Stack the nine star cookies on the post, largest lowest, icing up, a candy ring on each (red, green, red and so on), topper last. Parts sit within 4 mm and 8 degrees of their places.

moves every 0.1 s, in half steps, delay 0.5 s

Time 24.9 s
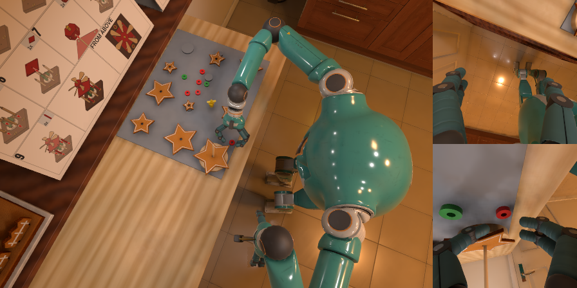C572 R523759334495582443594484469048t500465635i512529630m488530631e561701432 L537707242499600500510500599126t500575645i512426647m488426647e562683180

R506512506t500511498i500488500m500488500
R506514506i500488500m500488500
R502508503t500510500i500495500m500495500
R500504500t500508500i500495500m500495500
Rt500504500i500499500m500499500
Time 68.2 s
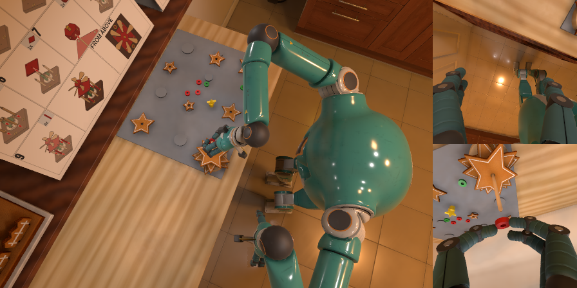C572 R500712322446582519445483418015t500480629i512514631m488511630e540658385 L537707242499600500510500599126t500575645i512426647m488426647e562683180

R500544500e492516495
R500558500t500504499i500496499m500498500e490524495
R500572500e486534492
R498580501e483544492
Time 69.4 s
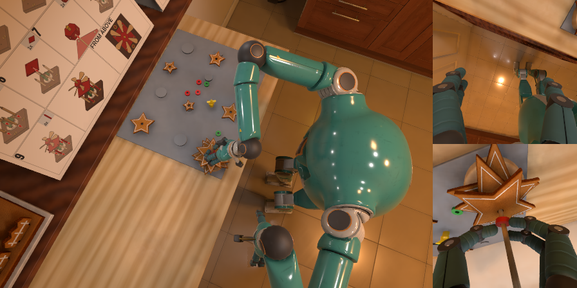C572 R501744321446582519445483418014t500481630i512514631m488509630e533674382 L537707242499600500510500599126t500575645i512426647m488426647e561683181

hold
R500502500t500501500i500499500
Rt500499500i500501500
R500500500t500498500i500502500m500501500
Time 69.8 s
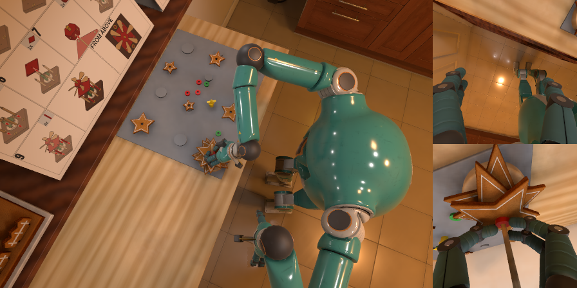C572 R501746321446582519445483418015t500480630i512514631m488511630e533676381 L537707242499600500510500599126t500575645i512426647m488426647e561683181

R500492500t500497500i500503500m500503500
R500478500t500496500i500504500m500505500
R498462501500502500500t500492499i500510499m500513500
R488446507502512499500t500487502i500517501m500520502
R474434516503522498500t500485509i500523512m500526513
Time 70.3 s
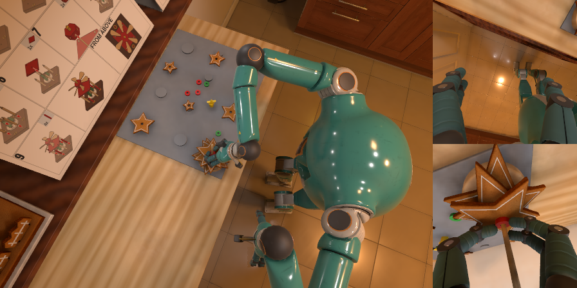C572 R501746321446582519445483418016t500479630i512515631m488511630e533676381 L537707242499600500510500599126t500575645i512426647m488426647e561683181

R461426529503528498500t500475515i500526515m500527515
R452422544504532500500t500477512i500519511m500520511e514460503
R449428562503532501500t500485507i500513505m500514505
R450440578502532499500i500508502m500508502
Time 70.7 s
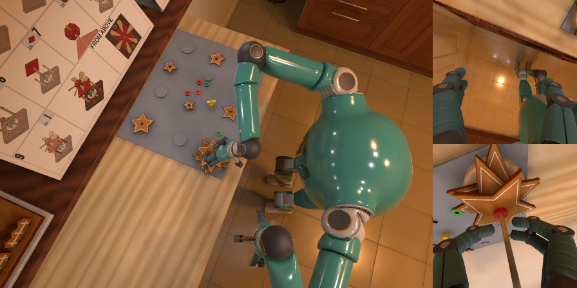C572 R500739322447582521442484420034t500472630i512524631m488522631e534672382 L537707242499600500510500599126t500575645i512426647m488426647e561683181

R459464593503532498500
R470476603503532498500t500499499
R487496609503532498500t500499500m500501500e515502552
R500512610504532500500e516506553
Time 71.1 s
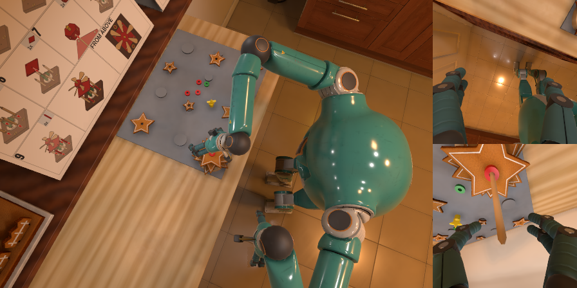C572 R490722331454582534426486434087t500446645i512550646m488550646e536664383 L537707242499600500510500599126t500575645i512426647m488426647e562682180

R514526607504532500500e519510557
R524532603503532498500e520512556
R535540598503532498500e525508555
R542544594503532498500e528498549
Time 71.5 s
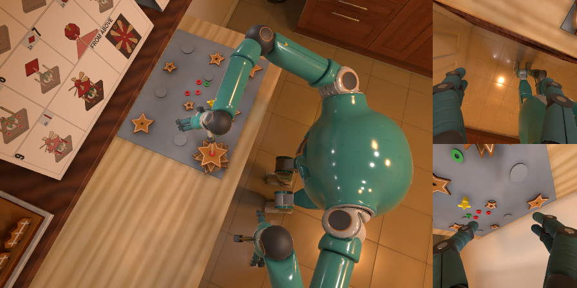C572 R484717353465582546412489454093t500444645i512555647m488555647e539664392 L537707242499600500510500599126t500575645i512426647m488426647e562683180

R547542588503532498500e530500549
R555546586503532498500e529512550
R562548582503532498500
R564544578503532498500
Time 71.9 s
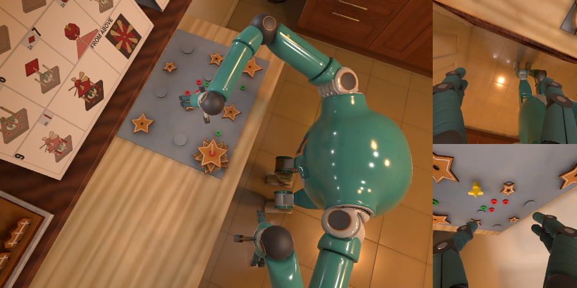C572 R489724376478581555403491476094t500444646i512555647m488555647e544666405 L537707242499600500510500599126t500575645i512426647m488426647e561683181

R569546573503532498500
R573544572503532498500
R577542568503532498500
R581540563502532496500e546510544
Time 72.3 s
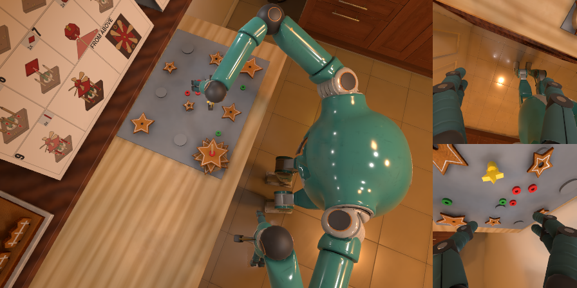C572 R501734395493579560400492499094t500444646i512555647m488555647e551667416 L537707242499600500510500599126t500575645i512426647m488426647e562683180

R584538561502532496500e550508542
R584534556503532498500e551510541
R580530549503532498500
R572522540503532498500
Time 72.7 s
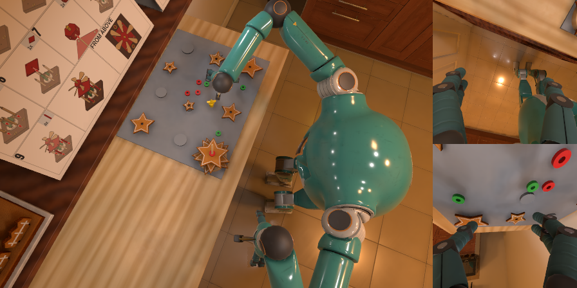C572 R517743410508578562403493522094t500444646i512555647m488555647e559672427 L537707242499600500510500599126t500575645i512426647m488426647e562683180

R558520530502524499500
R541514521502514499500
R523508511
R509504504500502500500
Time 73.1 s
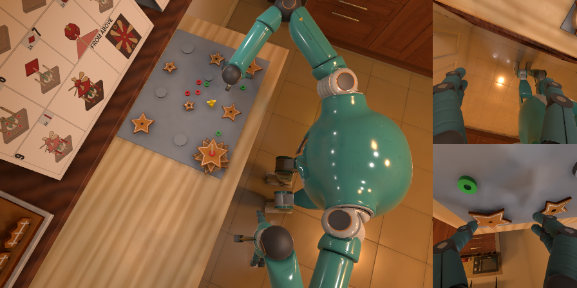C572 R536750422524576560411494544094t500444646i512555647m488555647e570674435 L537707242499600500510500599126t500575645i512426647m488426647e562683180

hold
hold
R498512504t500503500i500499500m500498500
R496524509499502498500t500511500i500490500m500490500
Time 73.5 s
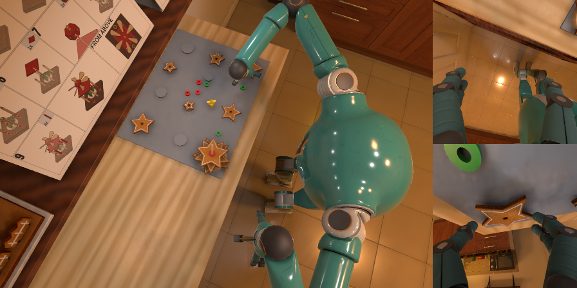C572 R546753427532575558417494555094t500444646i512555647m488555647e576676439 L537707242499600500510500599126t500575645i512426647m488426647e562683180

R497522507t500512498i500488499m500488498
R498514501500500500500t500510498i500488497m500488495
R501508502t500505497i500488489m500487488
R502506503t500504496i500487485m500487486
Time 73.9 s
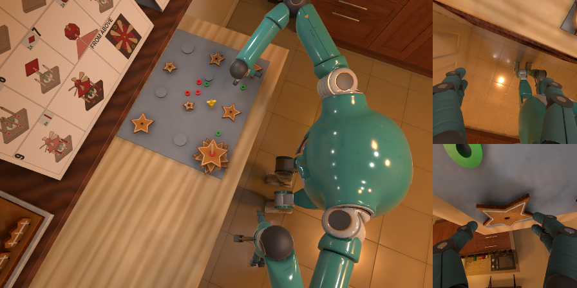C572 R546754427532575557417493555094t500444646i512555647m488555647e576676439 L537707242499600500510500599126t500575645i512426647m488426647e562683180

Rt500504494i500489487m500489489
Rt500504497i500503503m500497495
R500500500t500502500i500502504m500502500
Rt500505501i500496499m500502501
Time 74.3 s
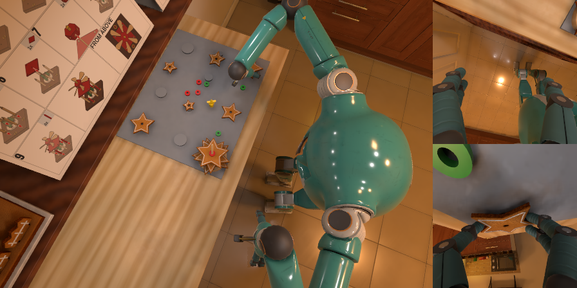C572 R545758428533575557417494556066t500456644i512540643m488539642e575678439 L537707242499600500510500599126t500575645i512426647m488426647e562683180

Rt500506501i500489494m500499500
R493494497t500509500i500489494m500496499
R485490491t500510499
R470486481500492500500t500512495i500489494m500495497
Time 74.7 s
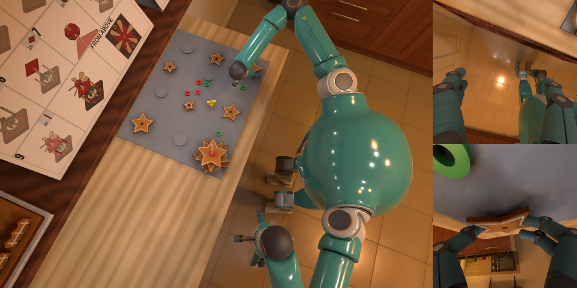C572 R546759429533575557417494556060t500458640i512539638m488531632e575678439 L537707242499600500510500599126t500575645i512426647m488426647e562683180

R458486474500484500500
R451486469500474500500t500510495i500489495e464490475
R447486464500466500500
R441482459502462499500
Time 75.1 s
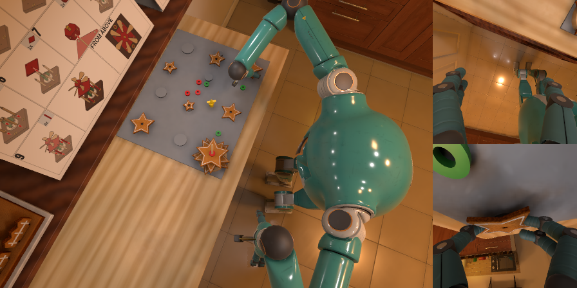C572 R543757427532575557417494555056t500459641i512536634m488528631e574677438 L537707242499600500510500599126t500575645i512426647m488426647e562683180

R441478454501462502500
R442476451501462502500
R445472449500462500500
R447466448500462500500
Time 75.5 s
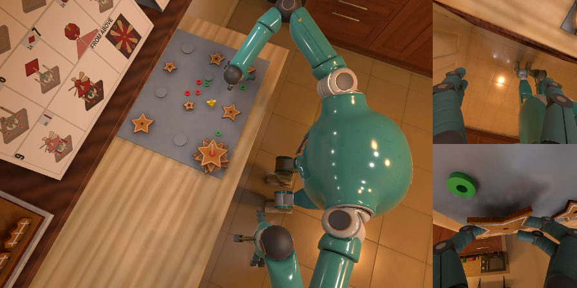C572 R534755421522576562409494540054t500460638i512537632m488526629e567676434 L537707242499600500510500599126t500575645i512426647m488426647e562683181

R453464447500462500500t500508499e479480473
R458460444500460500500e482472471
R463458443500462500500
R469454442500462500500
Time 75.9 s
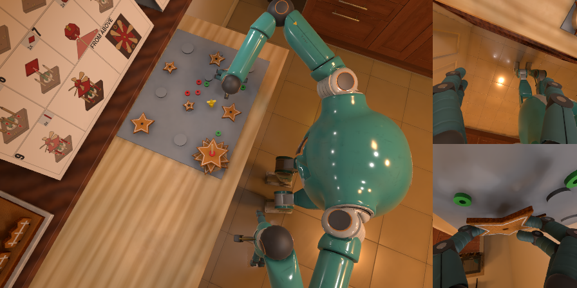C572 R521750411504575566401494513054t500460638i512537632m488525629e559674427 L537707242499600500510500599126t500575645i512426647m488426647e562683181

R472450440500462500500
R479452440500462500500
R484450439500462500500
R488448439500462500500
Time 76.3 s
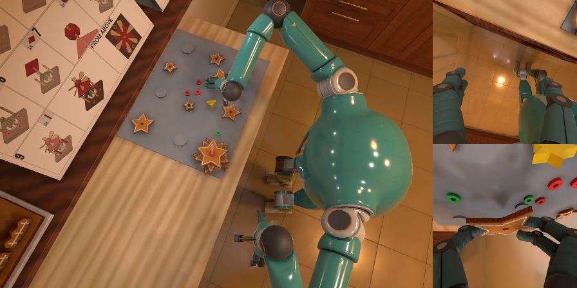C572 R511741399485575564401494484054t500460638i512537632m488525629e555669422 L537707242499600500510500599126t500575645i512426647m488426647e561683181

R493448439500462500500
R497450438500462500500e505468485
R501452436500462500500
R504452434500462500500
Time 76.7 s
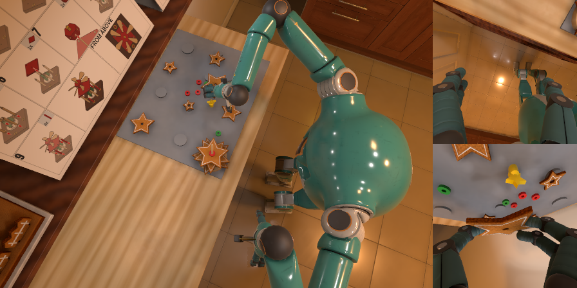C572 R505731386468575557410494457054t500460638i512537632m488525629e554664418 L537707242499600500510500599126t500575645i512426647m488426647e561683181

R506456433500462500500
R507458432500462500500
R509462431500462500500
R510464428500462500500e500478481
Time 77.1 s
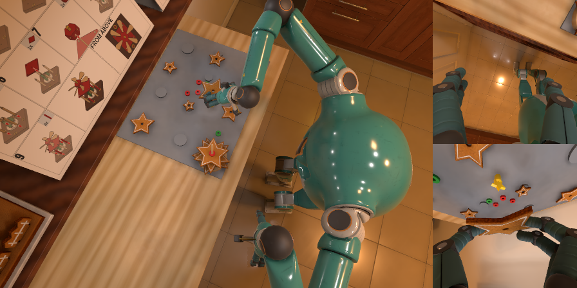C572 R504719372453575546426494433054t500460638i512537632m488525629e555658415 L537707242499600500510500599126t500575645i512426647m488426647e562683181

R509470426500462500500e499478479
R508476425500462500500e495484477
R507484423500462500500e491490477
R503490425500462500500
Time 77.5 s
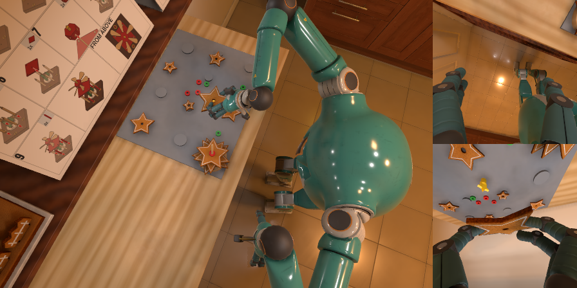C572 R505711357442575531448494415054t500460638i512537632m488525629e555654411 L537707242499600500510500599126t500575645i512426647m488426647e562683181

R501498429500462500500
R498506440500462500500
R496508448498464501500
R493508458498472501500
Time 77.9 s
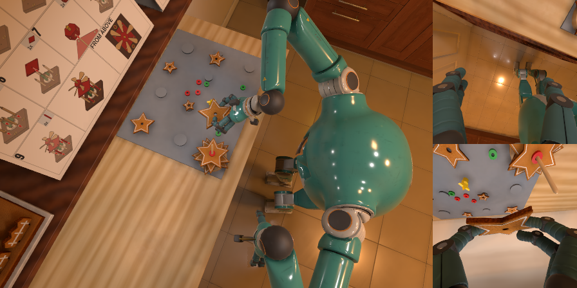C572 R507705340436575513474494404054t500460638i512537632m488525629e554650406 L537707242499600500510500599126t500575645i512426647m488426647e562683181

R492508465500484500500
R495504480500494500500
R497502492
R500500500
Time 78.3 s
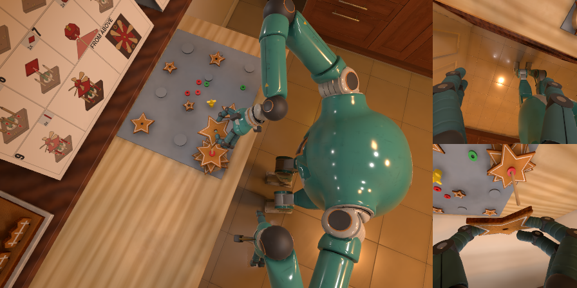C572 R507706326434575495501494400054t500460638i512537632m488525629e551652404 L537707242499600500510500599126t500575645i512426647m488426647e562683181

hold
hold
hold
R494516499
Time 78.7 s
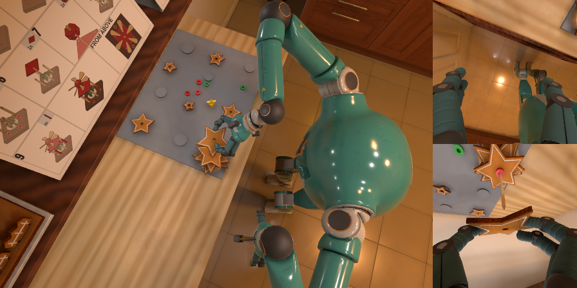C572 R505707321435575490509494401054t500460638i512537632m488525629e549653401 L537707242499600500510500599126t500575645i512426647m488426647e562683180

R490532499
R492540498500498500500e490514495
R494540499
R497532499
R500524500
